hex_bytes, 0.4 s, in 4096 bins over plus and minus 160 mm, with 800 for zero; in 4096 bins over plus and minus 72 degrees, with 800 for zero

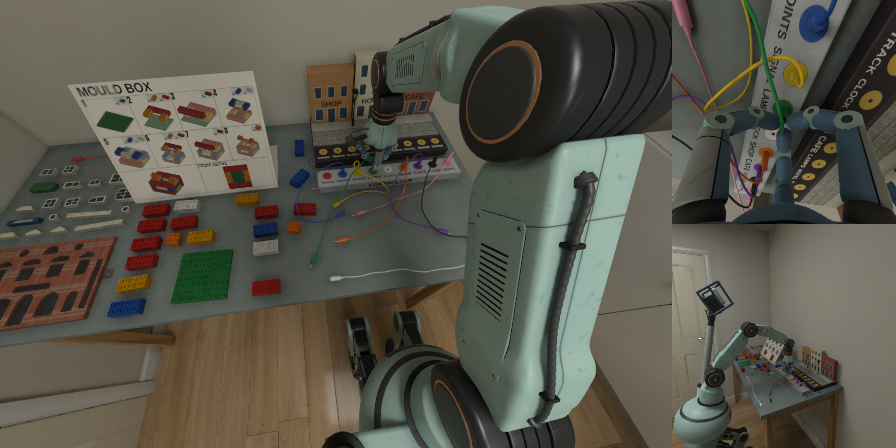R 115 493 493, 0 100 0, 7 0 100, 9, tips 0 -13 133, 11 6 133, -11 6 133. Base. Camera 552, 0 87 50, 100 0 0

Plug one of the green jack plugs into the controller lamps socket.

7FB7FE840800800800FE88007FB8017DB7F38068457DB804800800800
